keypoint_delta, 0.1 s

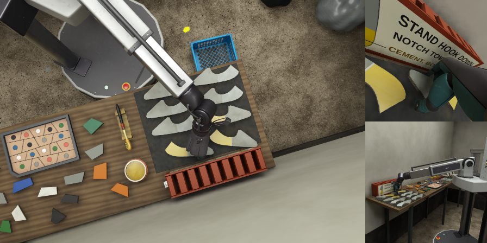R 65 1325 18, -1 100 -2, -16 -2 -99, 40, tips 15 8 122, 15 88 122, 6 36 87, -9 31 78, -18 32 70. Base. Camera 2144, 0 100 9, 100 0 0

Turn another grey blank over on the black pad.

R505500505499500496501500504t500501500i500500501m500500500r500500499l500500501 B500500500
